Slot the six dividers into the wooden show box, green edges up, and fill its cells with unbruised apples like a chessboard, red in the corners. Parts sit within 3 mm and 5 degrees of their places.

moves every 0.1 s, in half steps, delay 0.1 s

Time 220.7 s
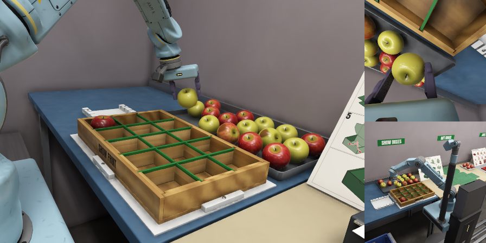C519 R493551456524597507405523520064e456461386

R428500419484500515500
R428500419484500512500e471460469
R427500421484500512500
R425500419484500512500
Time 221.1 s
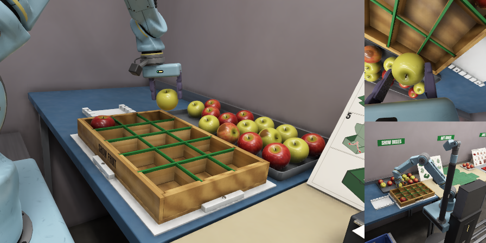C519 R478550439514599496403515517064e451451379

R430500418484500515500
R428502419484500515500
R429510421484500512500
R431518425484498512500
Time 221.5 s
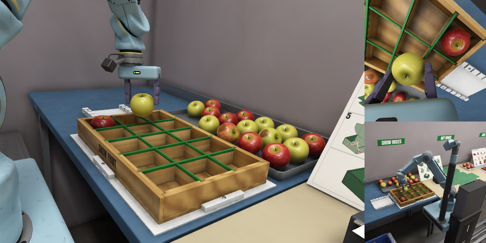C519 R462550421504599485402507516064e447444371

R444534440487498512500
R465548459491500508500
R484550480
R492540491499500501500
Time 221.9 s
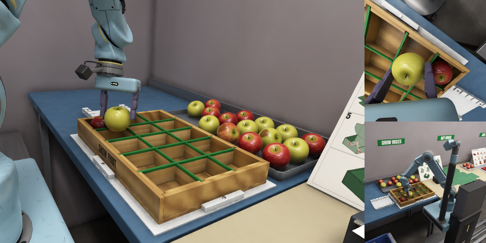C519 R451557409497597475401500515064e445444371

R497524497
R500508500
hold
hold
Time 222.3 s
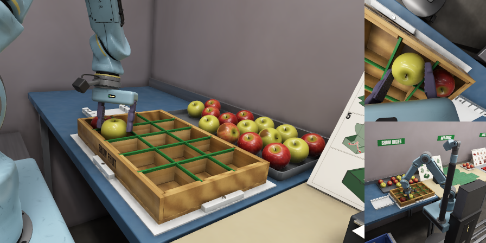C519 R450563407496597475401500515064e446446375

hold
R500506500
R500514500
R500516500
R500514500
